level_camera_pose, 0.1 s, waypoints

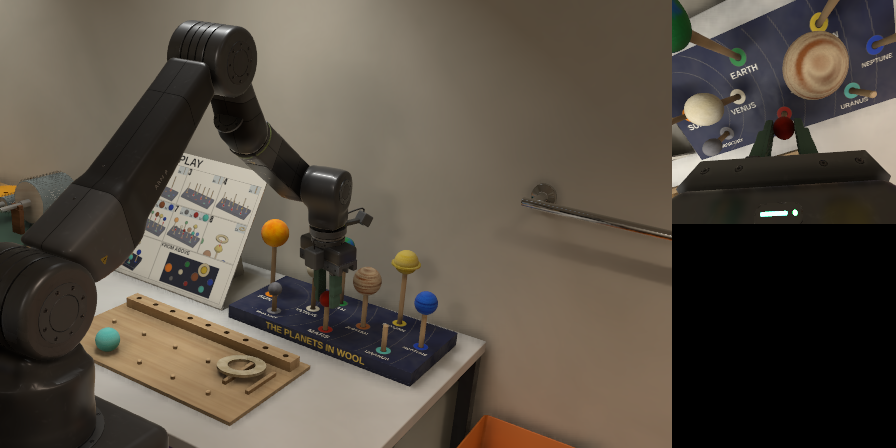R 30 635 1359, 6 100 6, 68 0 -74, 29. Base. Camera 731, 2 34 94, 100 -7 0
R508659590506600506568500426029 B500500500

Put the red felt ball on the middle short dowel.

R508663590506600506568500426028
